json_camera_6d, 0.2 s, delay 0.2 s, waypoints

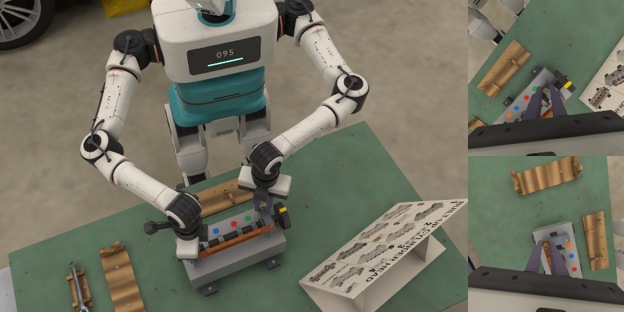R -104 260 1227, 2 55 84, 2 -84 55, 20. L 81 144 1301, 2 54 84, 96 22 -16, 20. Base. Camera 1342, -2 -54 -84
{"right": {"position": [-0.104, 0.260, 1.227], "rotation": [-1.000, -0.002, 0.027, 0.017, -0.837, 0.547], "gripper": 0.020}, "left": {"position": [0.081, 0.144, 1.301], "rotation": [0.270, -0.814, 0.514, 0.963, 0.216, -0.164], "gripper": 0.020}, "base": [0.000, 0.000, 0.000]}

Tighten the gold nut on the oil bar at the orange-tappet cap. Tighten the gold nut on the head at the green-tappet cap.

{"right": {"position": [-0.104, 0.261, 1.227], "rotation": [-0.616, 0.668, -0.418, -0.788, -0.507, 0.351], "gripper": 0.020}, "left": {"position": [0.081, 0.144, 1.301], "rotation": [-0.605, -0.663, 0.441, 0.796, -0.520, 0.310], "gripper": 0.020}, "base": [0.000, 0.000, 0.000]}
